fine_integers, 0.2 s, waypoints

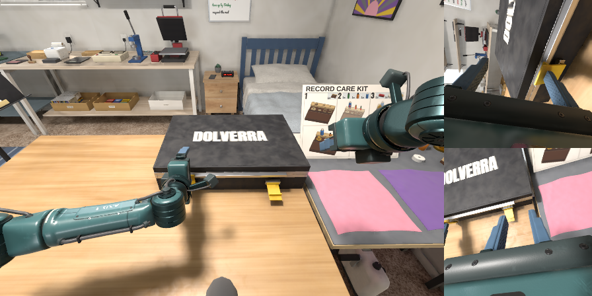R 443 -243 1071, 67 1 -74, 0 -100 -2, 36. L 544 106 918, 94 0 -34, -34 -1 -94, 96. Base. Head 0 38. Camera 115 0 1323, 79 0 -62, 0 -100 0
44334,-24320,107058,-29190,110,-11166,3599,54354,10611,91801,-14705,14520,-10296,9559,0,0,0,-4,6645

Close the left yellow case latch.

44343,-24323,107052,-29191,111,-11164,3599,54554,10612,91900,-14692,14521,-10306,9555,0,-1,4,10,6642
